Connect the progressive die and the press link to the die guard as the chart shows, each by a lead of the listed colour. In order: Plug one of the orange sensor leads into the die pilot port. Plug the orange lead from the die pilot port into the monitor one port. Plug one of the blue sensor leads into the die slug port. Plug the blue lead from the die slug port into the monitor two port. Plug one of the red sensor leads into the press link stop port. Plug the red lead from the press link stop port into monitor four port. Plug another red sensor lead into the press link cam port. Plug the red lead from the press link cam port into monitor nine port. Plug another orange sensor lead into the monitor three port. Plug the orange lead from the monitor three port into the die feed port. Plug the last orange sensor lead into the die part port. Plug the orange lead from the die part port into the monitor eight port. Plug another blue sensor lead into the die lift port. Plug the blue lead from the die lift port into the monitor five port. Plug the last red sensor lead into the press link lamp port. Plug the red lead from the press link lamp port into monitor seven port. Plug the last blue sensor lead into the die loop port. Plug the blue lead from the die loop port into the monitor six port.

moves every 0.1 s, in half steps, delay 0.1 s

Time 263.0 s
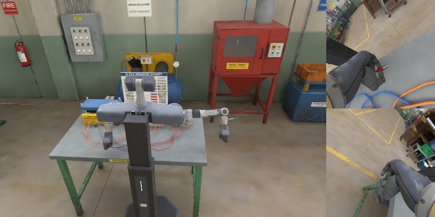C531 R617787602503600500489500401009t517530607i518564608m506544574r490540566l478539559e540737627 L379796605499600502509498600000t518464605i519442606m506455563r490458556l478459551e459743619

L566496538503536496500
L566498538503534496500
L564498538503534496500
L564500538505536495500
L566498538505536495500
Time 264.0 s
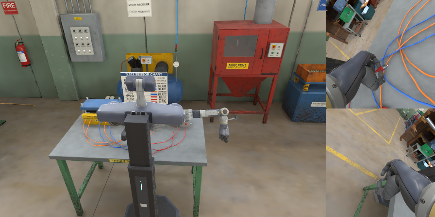C531 R618788602503600500489500401009t517530607i518564608m506544574r490540566l478539559e540737627 L417794627510599506570489571000t518464605i519442606m506455563r490458556l478459551e479730582

L566498538503536496500e499506460
L564498538503536496500
L564498540505536495500
L566498540505536495500
L566498538503534496500
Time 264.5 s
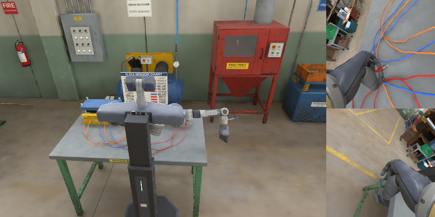C531 R618788602503600500489500401009t517530607i518564608m506544574r490540566l478539559e540737627 L436794638515599505589484542000t518464605i519442606m506455563r490458556l478459551e478730573

L564498538503534496500
L564498540505536495500e502494498
L564496540505536495500e502492500
L564496538505534495500e501496504
L557498535503532496500
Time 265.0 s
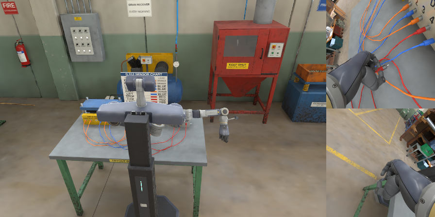C531 R618787602503600500489500401009t517530607i518564608m506544574r490540566l478539559e540737627 L455793650520598503597480509000t518464605i519442606m506455563r490458556l478459551e478729572

L546498526503526496500
L528498516504516497500
L513498508502508498500
L504498503502504498500
hold
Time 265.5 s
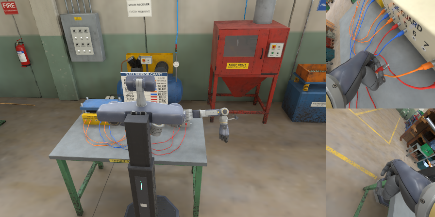C531 R618788602503600500489500401009t517530607i518564608m506544574r490540566l478539559e540737627 L463793654523597501597477495000t518464605i519442606m506455563r490458556l478459551e478730573

L500500500500502500500
hold
hold
L498500512
L500502528
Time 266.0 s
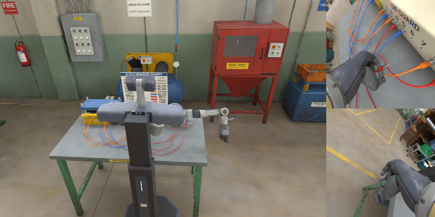C531 R618788602503600500489500401009t517530607i518564608m506544574r490540566l478539559e540737627 L463793656523597501597478494000t518464605i519442606m506455563r490458556l478459551e478730574

L505504550502502500500
L507506566502504500500e501496566
L507508568
L506508558
L502506544
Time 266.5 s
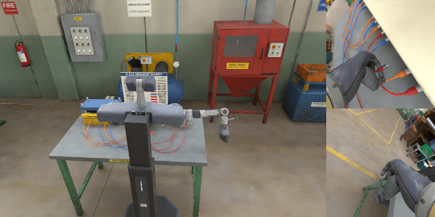C531 R618788602502600500489500401009t517530607i518564608m506544574r490540566l478539559e540737627 L465795671522597501597478492000t518464605i519442606m506455563r490458556l478459551e478730587

L500506532
L501504522
L500500518
L500498516
L500498514
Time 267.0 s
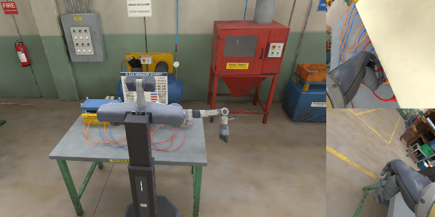C531 R618788602503600500489500401009t517530607i518564608m506544574r490540566l478539559e540737627 L466796679522597501597478492000t518464605i519442606m506455563r490458556l478459551e476730598

L500498512
L502496514t503484492i503517490r500499499l500499500
L502496518e497488521
L503498520e496488519
L503498522e494496519
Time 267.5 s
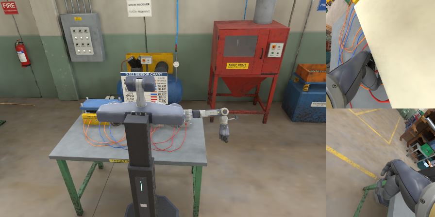C531 R617787601503600500489500401009t517530607i518564608m506544574r490540566l478539559e540737627 L466796682522597501597478493000t516464605i518441607m506455563r490457556l478458551e475729601

L503496520
L502496516
Lt504484490
hold
hold
R490500501 L500498500
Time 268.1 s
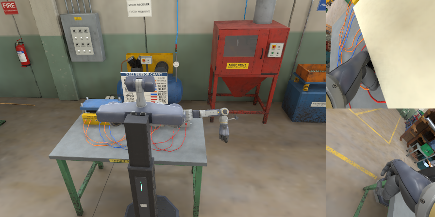C531 R617787601503600500489500401009t517530607i518564608m506544574r490540566l478539559e540737627 L466796683522597501597478493000t515463605i518441607m506455563r490457556l478458551e475729603

R480498501 L497498490500500500500t504488494i503513493
R464498503 L497498490t501496498i501505498
R456498500 L497498492t499501500i500499500
R461498497 Lt499502500i500498500
R473496498 L497496492t499503500i500497500
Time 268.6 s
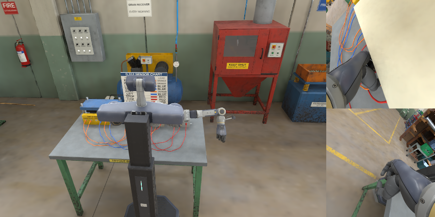C531 R610788603503600500489500401009t517530607i518564608m506544574r490540566l478539559e532740629 L466796682522597501597478493003t516465605i518440608m506455563r490457556l478458551e476729601

R486498498 L495488491t499503501i500497500
L490476487t499502500
L477460479500496500500t501501500m500501504r500501504l501501503
L461450469498490500500t502501500i499499500m500501506l500501503
L438456460498480502500t502501501m500500506r500502507l501502506e509482481
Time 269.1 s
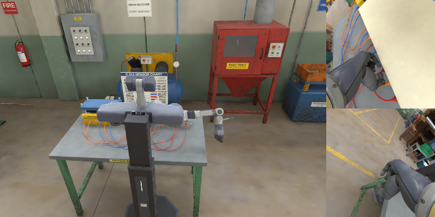C531 R608788602503600500489500401009t517530607i518564608m506544574r490540566l478539559e530740629 L464791679522597501597478494008t515468605i518437608m506456564r490458557l478459551e477728597

L417468453497470504500m500500506l500501503e506486487
L408474450497466504500t501501500m500500505r500499503l500500503e503492494
L408476450497466504500t501501500m500500504r500500502l500500502e502496498
L408474450495466505500r500500502e501496504
L410474450495466505500e499496510
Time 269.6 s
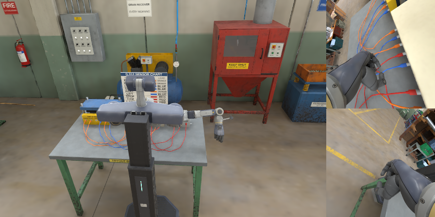C531 R608788602503600500489500401009t517530607i518564608m506544574r490540566l478539559e530740629 L442782667519598505596481521009t517470606i518436608m506456573r490459564l478460557e479724593

L410474450497466504500m500500501r500501501l501500501e496496519
L408476448495466507500e495498523
L408476450495466507500e492500531
L408476450497466504500l500501501e489498540
L409474452497466504500e484498549
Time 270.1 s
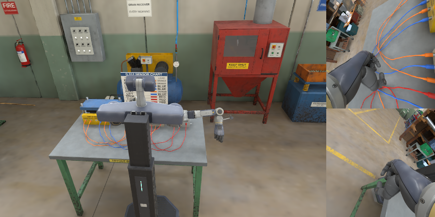C531 R608787602503600500489500401009t517530607i518564608m506544574r490540566l478539559e530740629 L417775653512599506585487552009t518470606i518436608m506456574r490460566l479460559e478723598

L409474452495466505500e481498555
L408476450495466505500e476496562
L410476450497466504500
L410476450497466504500
L408476450497466506500
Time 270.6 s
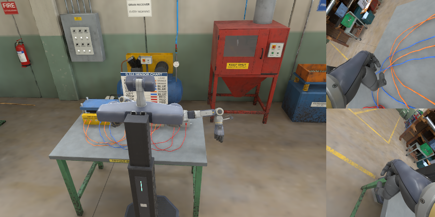C531 R608788602502600500489500401009t517530607i518564608m506544574r490540566l478539559e530740629 L390767638507600505561492579009t518470606i518436608m506456574r490460566l478461560e469722619

L408476450497466506500e440494579
L408474450497466504500e428488582
L409474452495466505500e416492580
L411476452495466505500e409492573
L417478455497470504500
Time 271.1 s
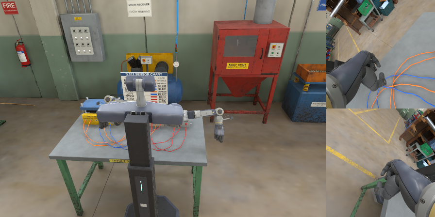C531 R608788602502600500489500401009t517530607i518564608m506544574r490540566l478539559e530740629 L365760625501600502532498595009t518470606i518436608m506456574r490460566l478461560e447720641

L428482461499474504500
L450486470499482504500
L471492482499488504500
L487496492
hold
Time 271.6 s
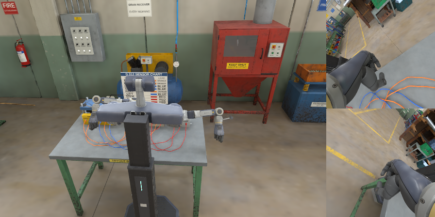C531 R608787602503600500489500401009t517530607i518564608m506544574r490540566l478539559e530740629 L350756617498600501513500599009t518470606i518436608m506456574r490460566l478461560e432719648

L500500498
hold
hold
hold
B499498500
B494492500
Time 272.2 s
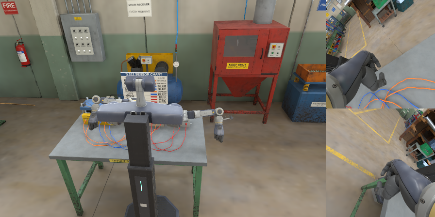C531 R608787602503600500489500401009t517530607i518564608m506544574r490540566l478539559e531740629 L350756617497600500514500599009t518470606i518436608m506456574r490460566l478461560e433719648

B488484500
R503500494500500500500 B482476500
B476469500
B471463500
B467457500
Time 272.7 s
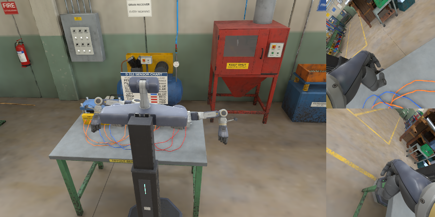C531 R618787592503600500489500401009t517530607i518564608m506544574r490540566l478539559e543741616 L361756606497600500514500599009t518470606i518436608m506456574r490460566l478461560e445719635

B463453501
B461450501
B460448500
B460447500
B461448500
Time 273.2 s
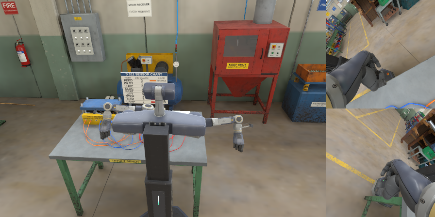C531 R643787567503600500489500401009t517530607i518564608m506544574r490540566l478539559e568740591 L385756581497600500513500599009t518470606i518436608m506456574r490460566l478461560e470719610

B463451500
B465455500
B468459501
B473465501
B478472500
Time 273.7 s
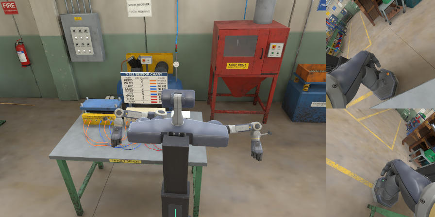C531 R666787545503600500489500401009t517530607i518564608m506544574r490540566l478539559e589740569 L408756558497600501513500599009t518470606i518436608m506456574r490460566l478461560e491720588

R496498501 B484479500
B490487500
B496494500
B500493500
B502485500
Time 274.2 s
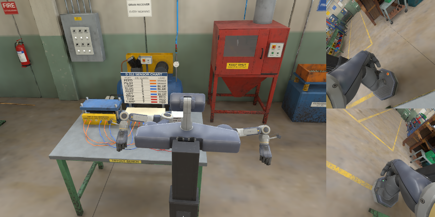C531 R673788537503600500489500401009t517530607i518564608m506544574r490540566l478539559e595740564 L415756551497600501513500599009t518470606i518436608m506456574r490460566l478461560e497720583

B503473500
B504462500
B505454500
B505448500
B505443500
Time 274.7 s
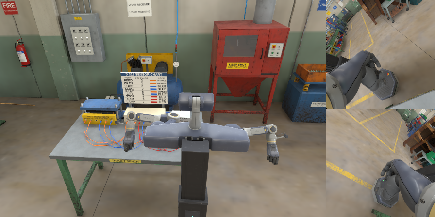C531 R692787537503600500489500401009t517530607i518564608m506544574r490540566l478539559e618740563 L435756550497600501513500599009t518470606i518436608m506456574r490460566l478461560e520719582

B506441500
B506441500
B506443500
B505448500
B504455500
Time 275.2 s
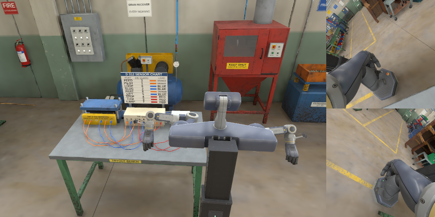C531 R725788536503600500489500401009t517530607i518564608m506544574r490540566l478539559e650740562 L467756549497600500513500599009t518470606i518436608m506456574r490460566l478461560e552719581

B504463500
L492502497500500498500 B503472500
B501483500
L494502499 B501493500
B506495500
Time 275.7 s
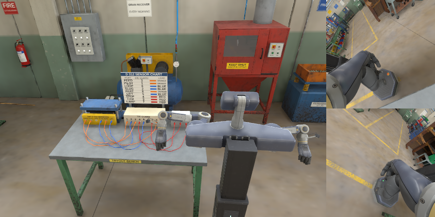C531 R741788535502600500489500401009t517530607i518564608m506544574r490540566l478539559e663741562 L484756549497600500513500599009t518470606i518436608m506456574r490460566l478461560e565719581

B514489500
B522480500
B530472500
B537466500
B542462500
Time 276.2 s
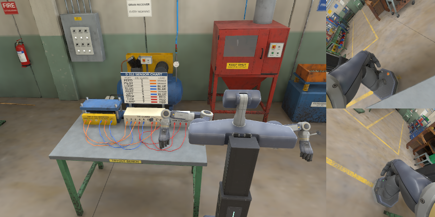C531 R751787545503600500489500401009t517530607i518564608m506544574r490540566l478539559e677740573 L494756558498600500513500599009t518470606i518436608m506456574r490460566l478461560e579719592

B545459500
B546458500
B546458500
B544460500
B541463499
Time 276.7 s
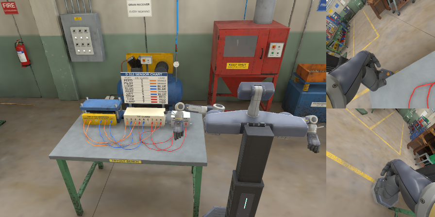C531 R775787565503600500489500401009t517530607i518564608m506544574r490540566l478539559e698740591 L518756578498600500513500599009t518470606i518436608m506456574r490460566l478461560e600719610

B536468499
B529474500
B521481500
B512489500
B505496500
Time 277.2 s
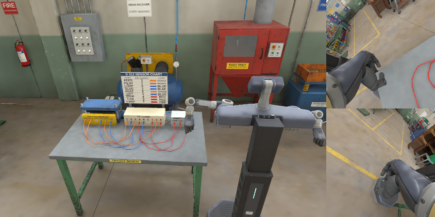C531 R795788581503600499489500401009t517530607i518564608m506544574r490540566l478539559e717741608 L538756595497600500514500599009t518470606i518436608m506456574r490460566l478461560e619719627

B503500500
B507501500
B514501500
B520500500
B525500500
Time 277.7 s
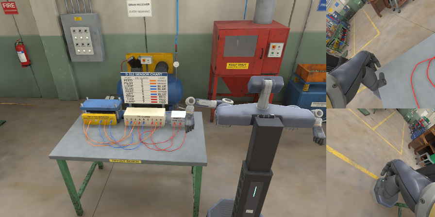C531 R795787585503600500489500401009t517530607i518564608m506544574r490540566l478539559e718740613 L538756599498600501513500599009t518470606i518436608m506456574r490460566l478461560e620719633

B529501499
B534501499
B538501500
B541501500
B545501499
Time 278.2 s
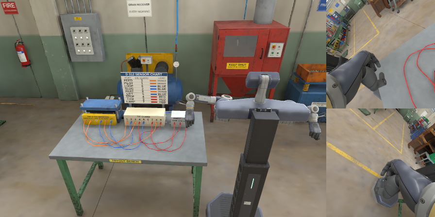C531 R798787604503600500489500401009t517530607i518564608m506544574r490540566l478539559e721740633 L540756618498600500514500599009t518470606i518436608m506456574r490460566l478461560e623719652

B548501499
B551501499
B553502499
B555502500
B556501500
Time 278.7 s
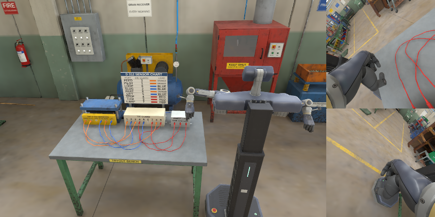C531 R801787631503600500489500401009t517530607i518564608m506544574r490540566l478539559e724740661 L544756646497600500514500599009t518470606i518436608m506456574r490460566l478461560e626719681

B557501499
B558502499
B557502499
B556501499
B555501499
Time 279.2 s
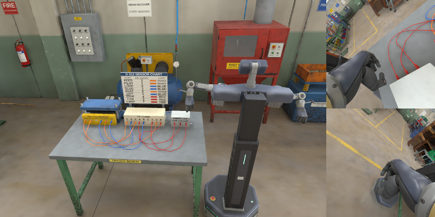C531 R804787660503600500489500401009t517530607i518564608m506544574r490540566l478539559e727740686 L547756675497600500514500599009t518470606i518436608m506456574r490460566l478461560e629719706

B554501499
B551501499
B549501500
B546501500
B542501499
